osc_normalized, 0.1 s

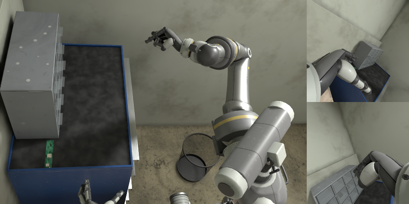R 439 -425 1389, 93 6 -35, 19 -92 35, 0, tips 18 38 68, 14 41 105, 6 37 62, -9 34 56, -19 32 50. L 594 20 1249, -29 -90 -33, -94 32 -5, 81, tips 13 10 103, 18 -89 104, 3 -89 105, -11 -90 102, -24 -88 86. Camera 633 384 2116, -19 -60 -78, -98 12 15

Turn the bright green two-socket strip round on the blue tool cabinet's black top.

[0.109, 0.044, -0.106, -0.063, 0.081, 0.070, 1.00, 0.000, 0.000, 0.000, 0.000, 0.000, 0.000, 0.000, 0.000, 0.000, 0.000, 0.000, 0.000, 0.000, 0.000, 0.000, 0.000, 0.000, 0.000, 0.000, 0.000, 0.000, -1.00, 0.000, 0.000, 0.000, 0.000, 0.000, 0.000, 0.000, 0.000, 0.000, 0.000, 0.000, 0.000, 0.000, 0.000, 0.000]
